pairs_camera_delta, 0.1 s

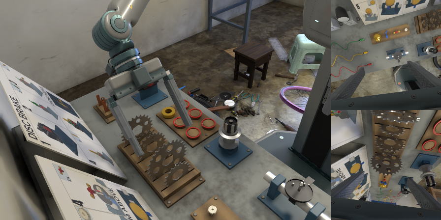R -4 57 617, 44 89 9, 80 -44 41, 128. L 274 30 339, 8 75 66, -50 -54 68, 128. Base. Camera 1430, -8 -75 -66

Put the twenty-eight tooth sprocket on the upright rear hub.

R: position x=+0 y=+21 z=+17 | L: position x=+0 y=+0 z=+0 rotation rx=-0.1 ry=+0.0 rz=+0.0 | base forward=+0 left=+0 turn_left=+0.0
